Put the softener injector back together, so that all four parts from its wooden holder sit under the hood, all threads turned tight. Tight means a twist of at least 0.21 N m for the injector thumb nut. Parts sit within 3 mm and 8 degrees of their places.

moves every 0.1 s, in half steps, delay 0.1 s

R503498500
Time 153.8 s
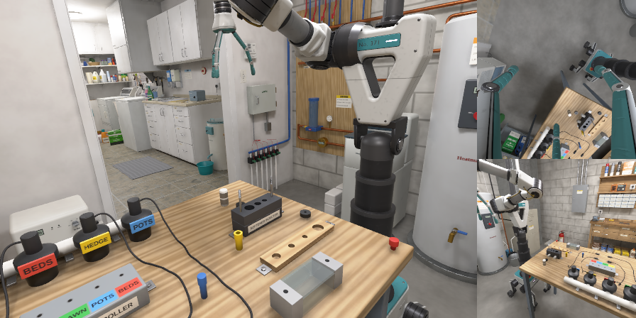C518 R489496510500600500563500423175t500404700i583548700m417548700e513453425

B505502505
B516508516
B528514528
R503496486 B533516532
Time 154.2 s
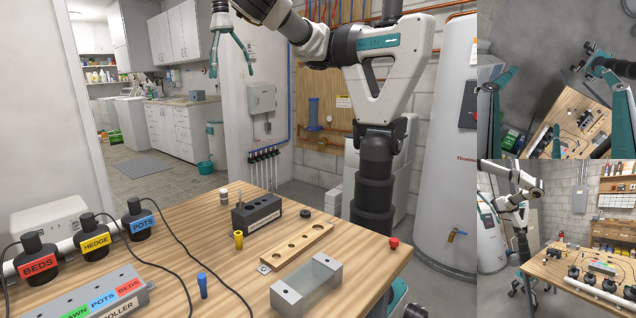C518 R484497501500600499566499425175t500404700i583548700m417548700e512453415

B527513526
hold
hold
hold
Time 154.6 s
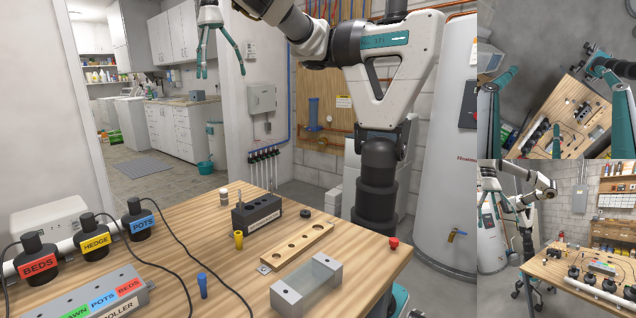C518 R481496484500600501570501429175t500404700i583548700m417548700e511453403

hold
hold
hold
hold
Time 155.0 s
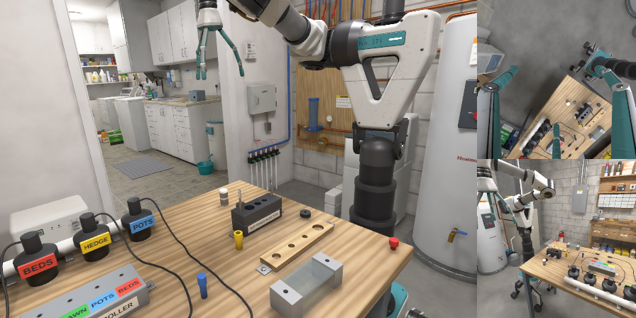C518 R479497487501600500570500428175t500404700i583548700m417548700e509453405

hold
hold
hold
hold
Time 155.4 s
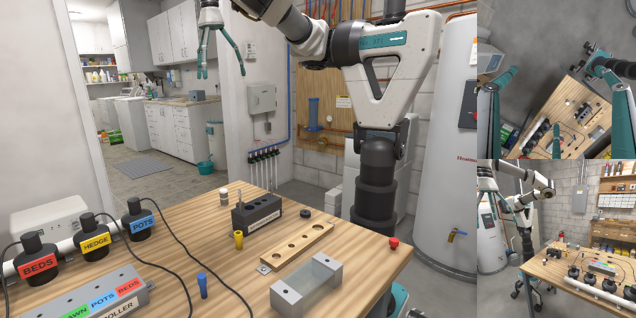C518 R480496486500600500570500428175t500404700i583548700m417548700e511453404

hold
hold
R505498503502502499500
R507498508503504497500
R509500513506506495500
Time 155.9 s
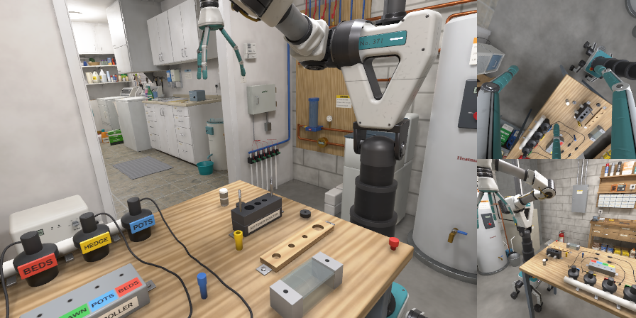C518 R480496487501600500570500428175t500404700i583548700m417548700e510453404

R512500519509510492500e477528507
R515500526512514489500e470536511
R519500531514518488500e464544513
R522498537517520485500e459550517
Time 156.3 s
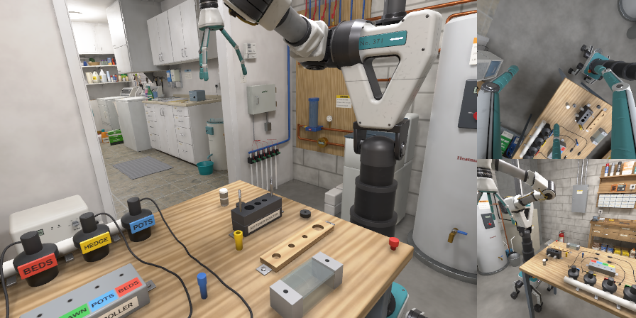C518 R481497490504600504566500425175t500404700i583548700m417548700e508456405

R526496541522522483500e459554520
R528494547525526480500e456566520
R532490549530530479500e452574527
R536484553533534477500e448580535
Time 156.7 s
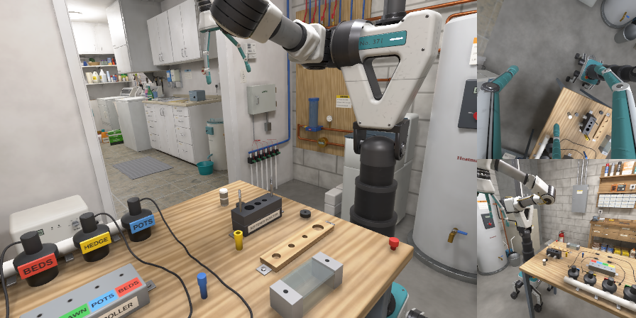C518 R486496498516598515555504417175t500404700i583548700m417548700e500466408

R541478552537538475500e450590536
R543472552541540474500e449596545
R545464548547542475500e451604551
R548456543551546473500e451610562
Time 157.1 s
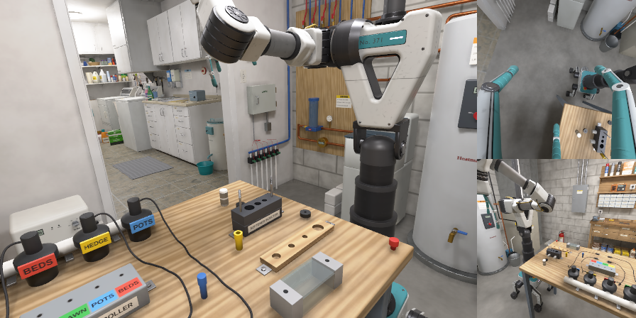C518 R492493506531591528541514410175t500404700i583548700m417548700e495477412

R549446537557548474500e455614569
R548438527561550476500e458620577
R546430516567552476500e463620586
R544426501572552476500e470622596
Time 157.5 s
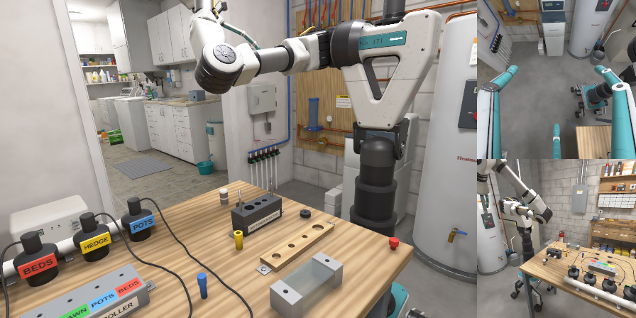C518 R501483514554572543518540410175t500404700i583548700m417548700e486499425

R539422487578554477500e478624605
R533420468584554477500e484622615
R526422451591554479500e492618624
R519428430596552482500e499612632
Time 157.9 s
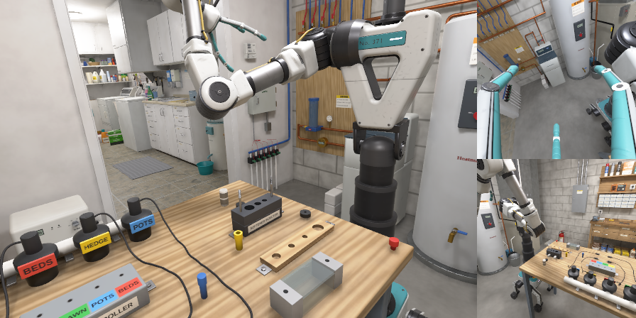C518 R508471513573547549503570428175t500404700i583548700m417548700e483514437

R508438413602550482500e507604641
R500454394607548486500e515596647
R491472378613544486500e521584654
R483496366618540486500e528572659
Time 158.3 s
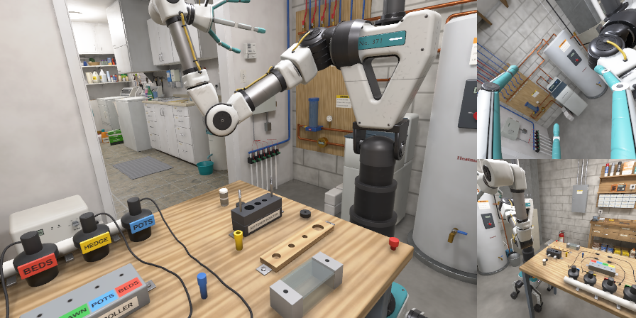C518 R510458500589513543497597476175t500404700i583548700m417548700e484531458

R477522344627540487500e534558662
R473552297638544485500e533542652
R471576237634552483500e524522615
R467590172616564478500e512508559
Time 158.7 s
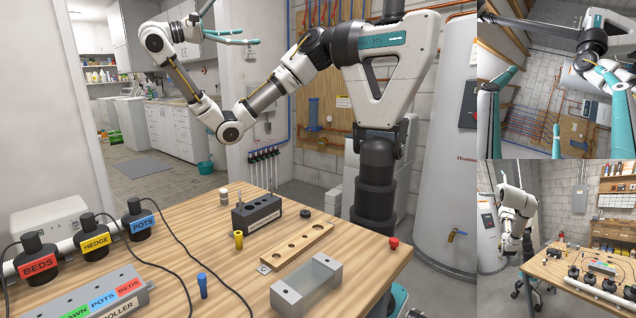C518 R507459469597480516509585551175t500404700i583548700m417548700e490542487

R456596120589578477500e497496503
R445602098561588481500e488490465
R433614103542594493500e484486445
R429638123529594509500e483480438
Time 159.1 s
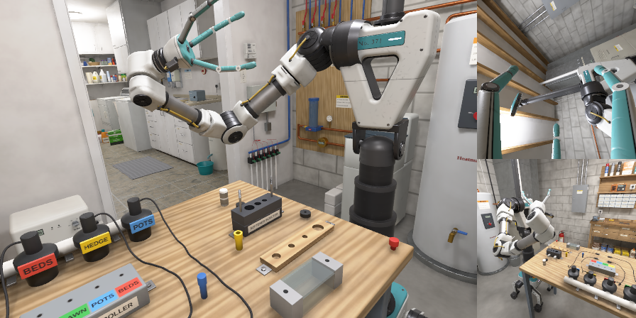C518 R500471416592471473539552576175t500404700i583548700m417548700e490542487

R444658155525586529500e480474429
R486660203524562545500e475462418
R543638265525528558500e470446406
R590608324524498564500e467430399
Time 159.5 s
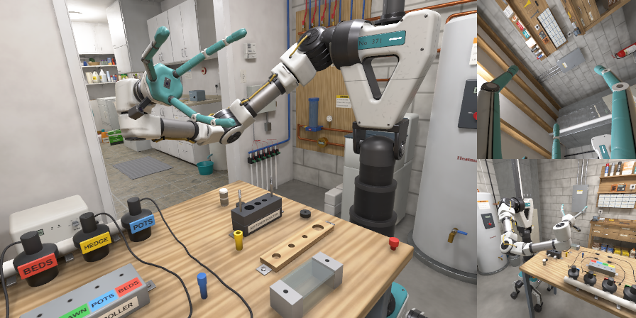C518 R490496357572486432566546560175t500404700i583548700m417548700e487538475

R613584371524478564500e467416396
R612574406524468564500e471408400
R599572431527466564500e475402405
R578574450527468564500e480398411
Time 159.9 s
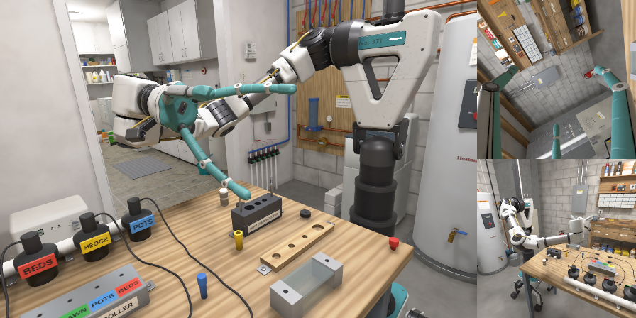C518 R506518332576523440540556572175t500404700i583548700m417548700e481523454

R555574465528470566500e485396420
R533570477527472564500e491396426
R509564486527476564500e494396433
R490558495529478563500e501400441
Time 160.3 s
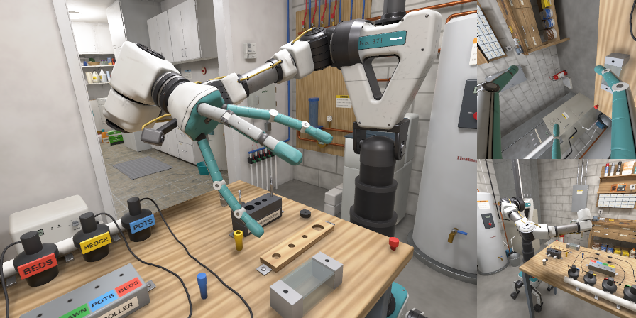C518 R514531327572553456511554583175t500404700i583548700m417548700e479511445

R472548501527482561500e505404445
R456538507526484560500e507404451
R444528512525488555500e508406458
R435516514524490554500e512414463
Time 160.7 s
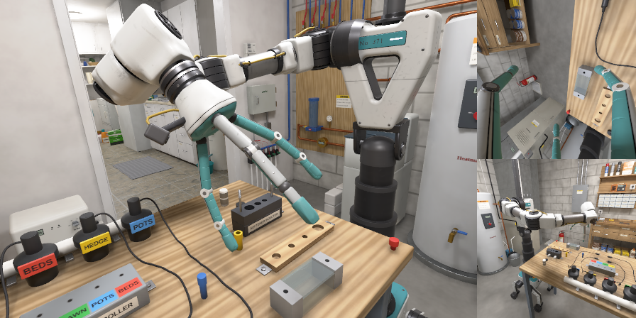C518 R510542328554580473485540590175t500404700i583548700m417548700e480496435

R431508518522492550500e513420467
R428498518520494547500e515428471
R428492518519496542500e514436474
R431484518516496539500e514440477
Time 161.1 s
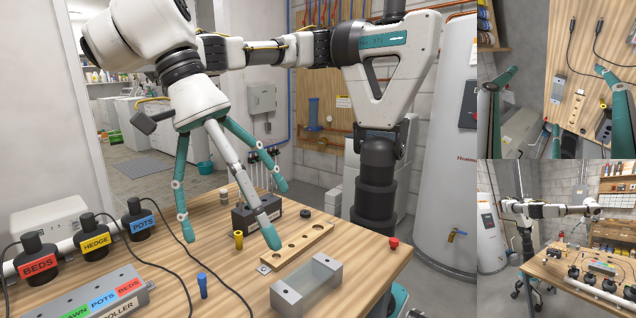C518 R497545331531594487472523593175t500404700i583548700m417548700e481482430

R436482519515498535500e513444481
R442478516514498531500
R451480517511500528500
R459482514509500522500
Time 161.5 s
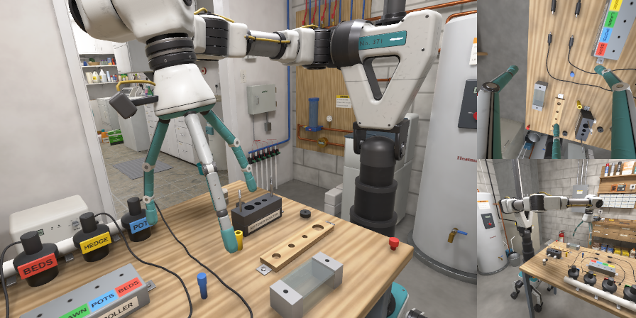C518 R484543335510599496467507594175t500404700i583548700m417548700e484471427

R470484511506500516500
R480486507505500512500
hold
hold
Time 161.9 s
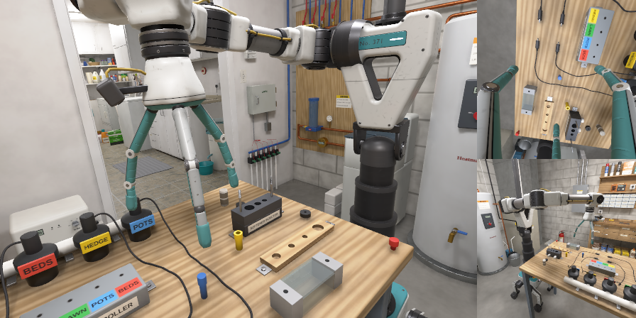C518 R478541337501600499467501594175t500404700i583548700m417548700e485469426

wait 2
R503498500
hold
R504506502t500505500i495497500m505497500
R505520503t500511500i490495500m510495500
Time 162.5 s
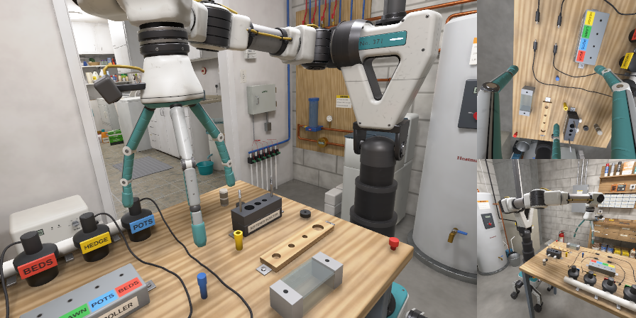C518 R477541337500600500467500594175t500404700i583548700m417548700e485468426

R505536506t500512500i490494500m510494500
R505546506t500511500i491495500m509495500
R505552506t500511500i491494500m510494500
R507554508t500511500i491494500m509494500
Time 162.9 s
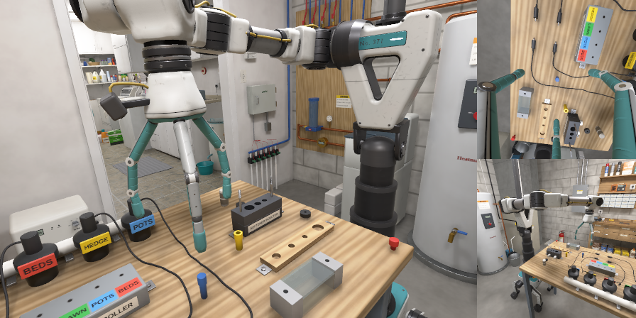C518 R477546338500600500467500594148t500420700i570540700m430540700e484471427

R507554508t500511500i491494500m509494500
R504554507t500511500i490495500m510495500
R504554507t500511500i490495500m510495500
R505554506t500511500i490495500m510495500
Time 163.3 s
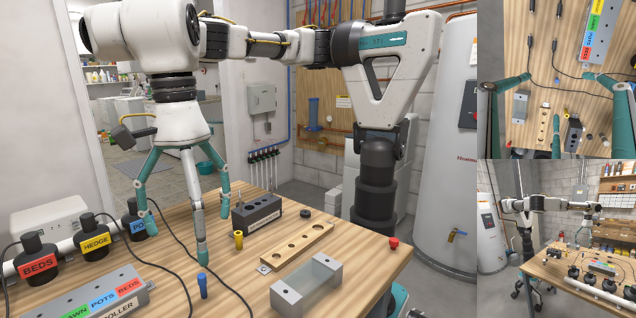C518 R478556339500600500467500594119t500435700i557533700m443533700e483475428

R507552505t500511500i490494500m510494500
R507550505t500511500i490494500m510494500
R504538502t500512500i490494500m510494500
Rt500512500i490494500m510494500
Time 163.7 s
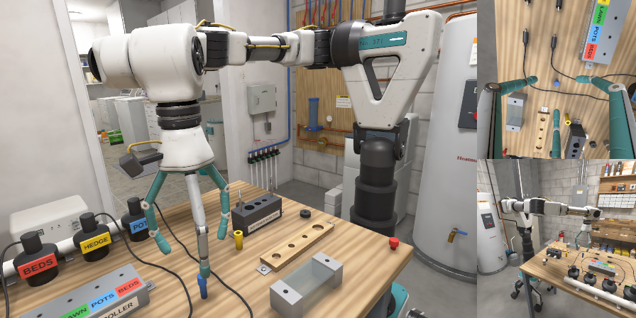C518 R478564340500600500467500594090t500449700i545526700m456526700e482479428

Rt500512500i490494500m510494500
R503500500t500512500i489494500m510494500
Rt500512500i489494500m511494500
Rt500513500i489494500m511494500
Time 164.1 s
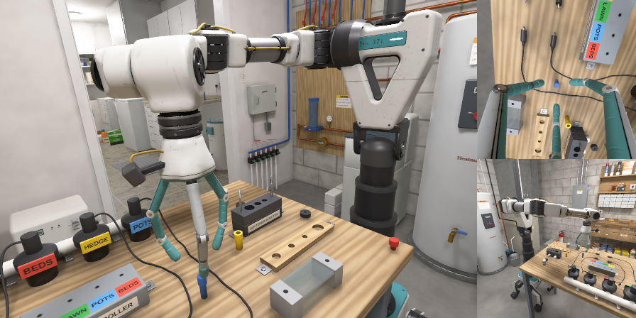C518 R478566340500600500467500594059t500465700i532518700m468518700e482481428

Rt500506500i490494500m510494500
Rt500505500i495497500m505497500
R506496500t500504499i496498499m504498499
R507494499t500502500i499499500m501499500
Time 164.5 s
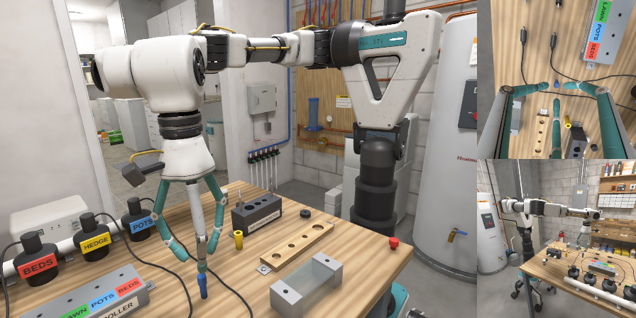C518 R478566340500600500467500594036t500476700i521512700m479512700e482481428

hold
hold
hold
hold
R503520503t500504500i496498500m504498500
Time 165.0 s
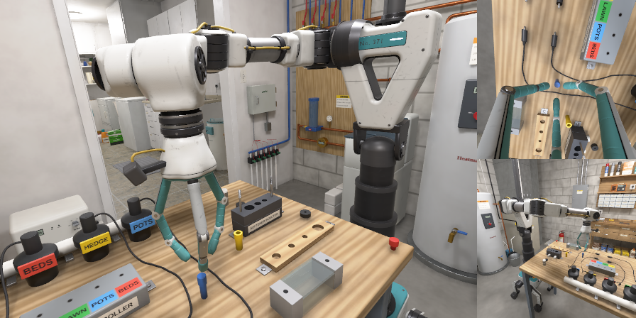C518 R479566340500600500467500594034t500477700i520511700m480512700e482481428

R501540502t500505498i494497498m506497498
R501558502t500502500i498499500m502499500
R503556500t500503499i497498499m503498499e505526496
R504540502t500506499i493496498m507496498
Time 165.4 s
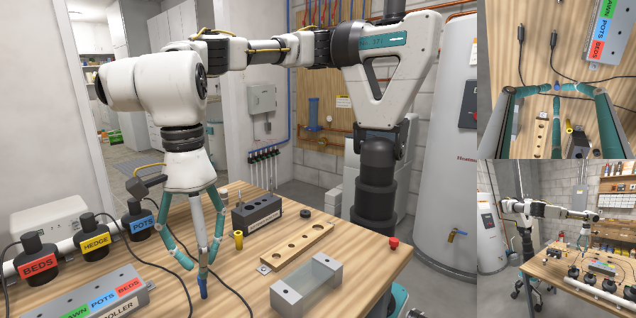C518 R478572340500600500467500594025t500480699i516509699m484509699e483483428

Rt500501500i499499500m501499500
Rt500498501i503502501m497502501
R503500500t500499501i501501502m499501502
Rt500504501i497499501m503499501
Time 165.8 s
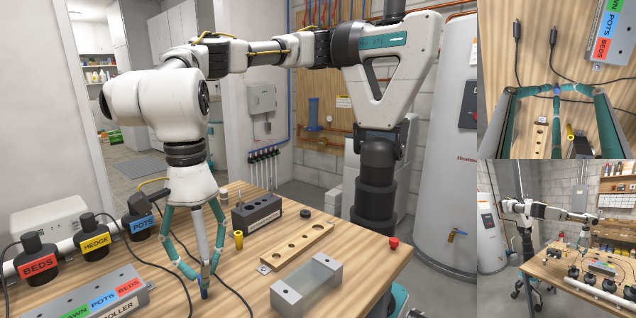C518 R479576340500600500467500594022t500482699i515509699m485509699e483485427

Ri496498500m504498500
Rt500505500i495497500m505497500
Rt500506500i496497500m504497500
Rt500502500i499499500m501499500
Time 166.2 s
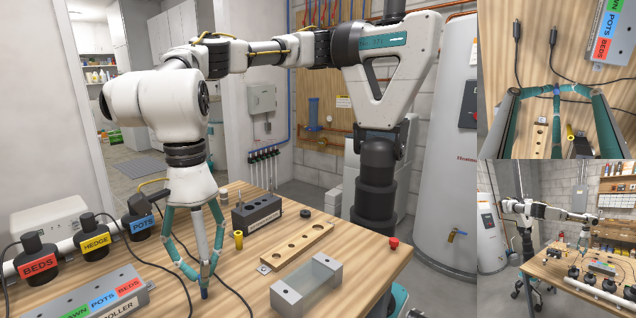C518 R478576340500600500467500594013t500487700i511507700m489507700e483485427

Rt500505498i494496497m506496497
Rt500507496i490494495m509494495
Rt500507497
Ri492495497m509495497
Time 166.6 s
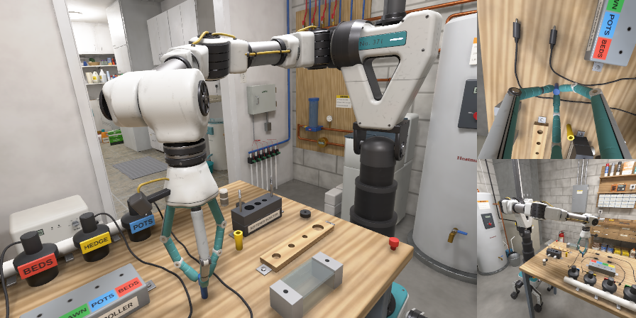C518 R478576340500600500467500594011t500488699i510506699m489506699e483485427

hold
hold
R508480512
R515464526500498500500
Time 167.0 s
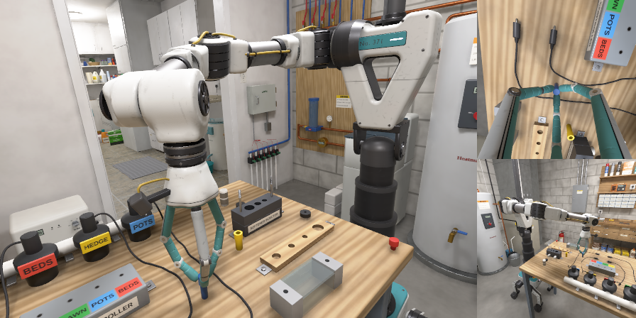C518 R478576340500600500467500594011t500488699i510506699m490506699e483485427

R532448554500490500500
R547442581500480500500
R559442606500472500500
R565442619500466500500
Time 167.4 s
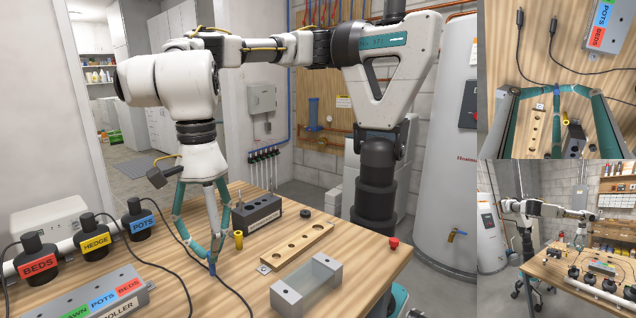C518 R484568351500600499459500591011t500488699i510506699m490506699e477479439

R569446623502462499500
R569448623502458499500
R570450622502456499500
R570452625503454500500e481472599
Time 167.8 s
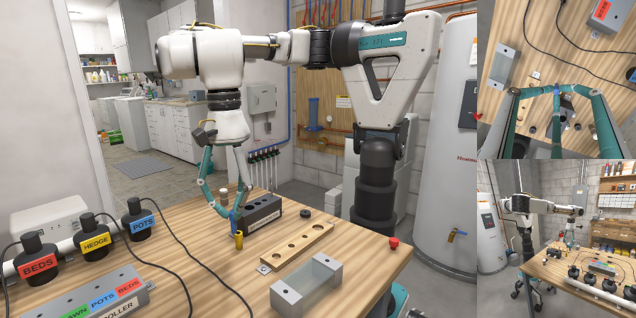C518 R493561368500600499443501582011t500488699i510506699m490506699e473475452

R570454625503456500500e487472594
R570460625503460500500e490480594
R568476619503466497500i491496496e493492589
R561494609503472497500e495498582
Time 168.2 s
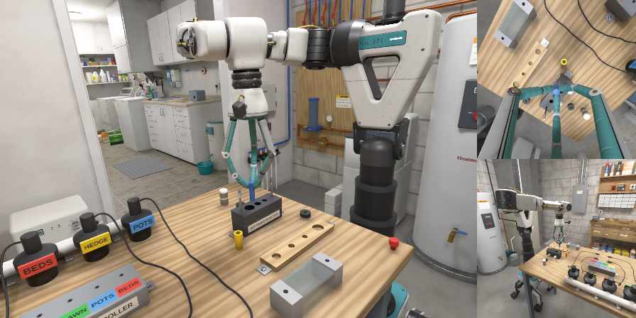C518 R504554388499600499425500566011t500488699i510506699m490506699e470470467

R546516579502480499500e496510559
R531530550
R517528522
hold
